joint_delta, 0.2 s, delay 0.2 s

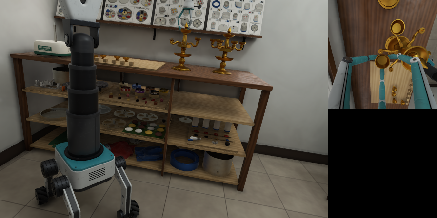R joints 57 112 -63 49 -77 94 21, 156 -859 1079, 1 2 -100, -18 98 2, 41, tips 0 -27 199, 23 13 199, -25 13 199. Torso joints 378. Base. Camera -965 388 1016, 67 -66 -33, -68 -73 10

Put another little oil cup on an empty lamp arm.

R513492457484507469479485t500511498i487493496m514491495 B500500500
